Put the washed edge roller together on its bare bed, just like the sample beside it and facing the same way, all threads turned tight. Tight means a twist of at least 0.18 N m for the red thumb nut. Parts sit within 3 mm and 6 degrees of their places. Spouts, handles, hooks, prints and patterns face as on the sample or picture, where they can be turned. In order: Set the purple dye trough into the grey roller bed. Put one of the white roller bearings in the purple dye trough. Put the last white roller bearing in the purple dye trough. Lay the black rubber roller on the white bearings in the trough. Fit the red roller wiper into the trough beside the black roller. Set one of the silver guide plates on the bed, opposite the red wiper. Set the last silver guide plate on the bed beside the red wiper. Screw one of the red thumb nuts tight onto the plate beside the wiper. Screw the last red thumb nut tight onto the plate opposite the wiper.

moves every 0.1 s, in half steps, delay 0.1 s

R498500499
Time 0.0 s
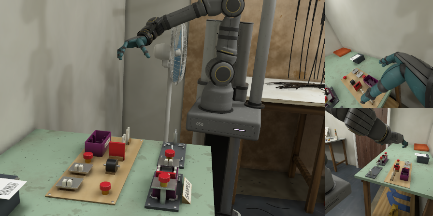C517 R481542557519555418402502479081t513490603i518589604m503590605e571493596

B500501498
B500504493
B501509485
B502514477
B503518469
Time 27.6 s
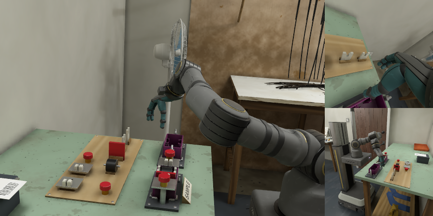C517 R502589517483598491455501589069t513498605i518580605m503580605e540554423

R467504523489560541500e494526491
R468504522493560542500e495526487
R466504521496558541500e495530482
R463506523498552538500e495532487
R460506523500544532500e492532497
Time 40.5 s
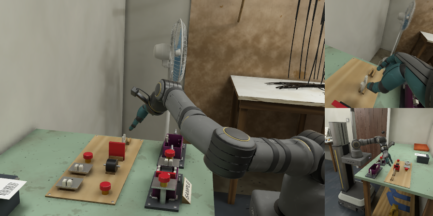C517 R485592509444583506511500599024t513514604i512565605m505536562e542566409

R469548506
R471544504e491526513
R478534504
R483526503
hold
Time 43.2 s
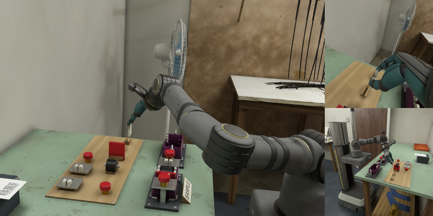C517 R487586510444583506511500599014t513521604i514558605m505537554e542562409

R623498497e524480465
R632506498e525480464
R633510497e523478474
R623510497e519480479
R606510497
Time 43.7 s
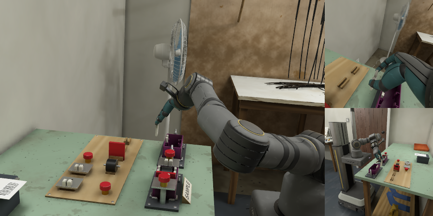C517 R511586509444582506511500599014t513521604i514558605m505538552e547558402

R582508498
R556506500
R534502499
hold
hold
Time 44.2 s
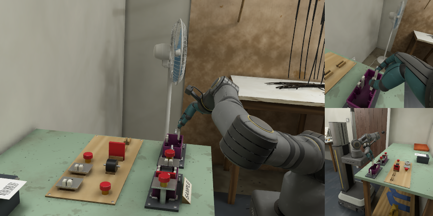C517 R524587508444582506511500599014t513521604i514558605m505538552e548556401

hold
hold
hold
hold
hold
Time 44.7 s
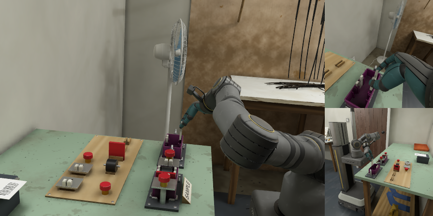C517 R525587508444583506511500599014t513521604i514558605m505538552e549556401

R500504500500502500500
R498508499498504499500
R498510499
R498510499
R500508500
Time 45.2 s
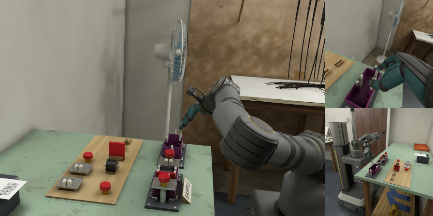C517 R525588508444583507512500599014t513521604i514558605m505538552e549556401

R500508500
hold
R499508502
R499508502
R499512502
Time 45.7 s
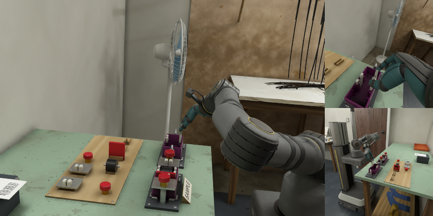C517 R525589508444583507513500599014t513521604i514558605m505538552e549557400

R500514500t503516496
R500514500
R502514501
R502514501
R502514501
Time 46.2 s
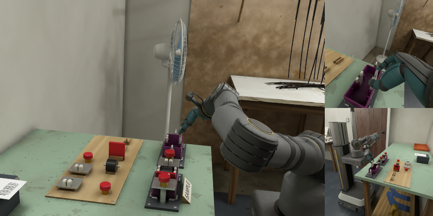C517 R525592508444583507513500599014t514521604i514558605m505538552e549557400

R500514500
R499516502
R499516502
R499516502e496512499
R500514500
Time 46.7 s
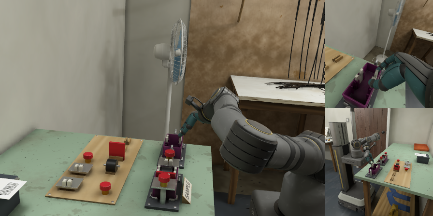C517 R525595508444583507513500599014t515521604i514558605m505538552e548558400

R500514500
R500514500
R499516502
R499516502
R499512502
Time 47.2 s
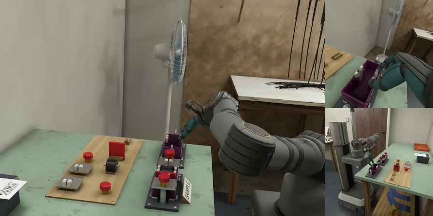C517 R525598508444583507513500599014t515521604i514558605m505538552e548560400

hold
hold
hold
Rt500516496i501485496
Rt500508498i500493498
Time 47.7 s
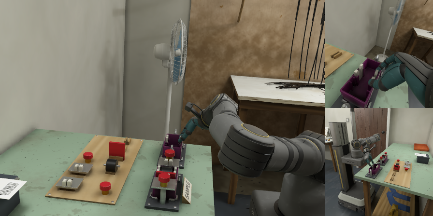C517 R525599508444583507513500599014t515521604i514558605m505538552e548560400

R500496500t501500500i501500500
R502488501t501499500i501501500
R503478499t501498500i501501500
R501464498t500498500i500502500
R497452493t500497500i500503500
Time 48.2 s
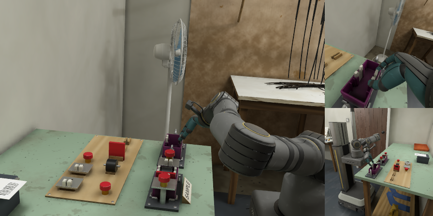C517 R526597508444583507513500599018t515519604i514561605m505538552e548559400

R482448480499500497500t499491500i499509500m500499504
R461452466501500496500i499507500m500498506
R433462449500500493500t498493500m500498506e522524461
R410472433498500489500t499497500m500500505e520538460
R391484423499498484500m500501504e516548462
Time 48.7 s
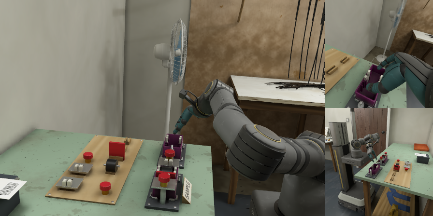C517 R519589502447584507513500599029t513510604i513568605m505535558e551559396

R382492414499498484500m500501503e513548470
R377498414500498483500e505544482
R376502412499498484500m500500501e500534493
R381510416499498484500m500500501e494528501
R389520421497500486500e490526508
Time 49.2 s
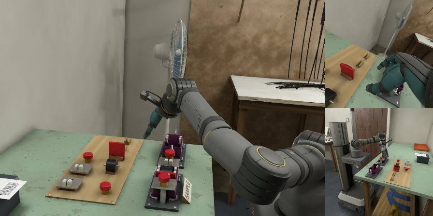C517 R493588483458590505511500599030t513510604i513568605m505536562e553569391

R407532434498500489500e489528509
R427540447e488524511
R451538466e495524504
R470530480
R485518490
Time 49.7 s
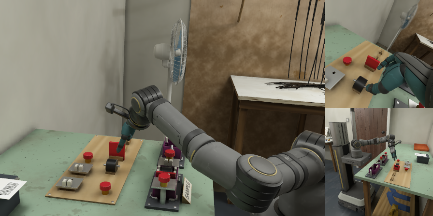C517 R480594473462593505512500599030t513510604i513568605m505536562e551573392

hold
hold
R499500502
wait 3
R496508502
R492520502
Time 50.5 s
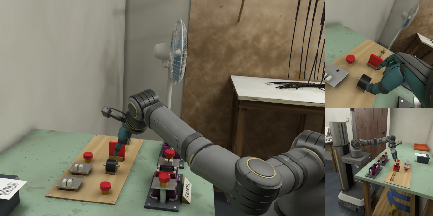C517 R478596472462592504511500599030t513510604i513568605m505536562e551574393

R484538501
R479550502
R478552504
R481548504
R483538503
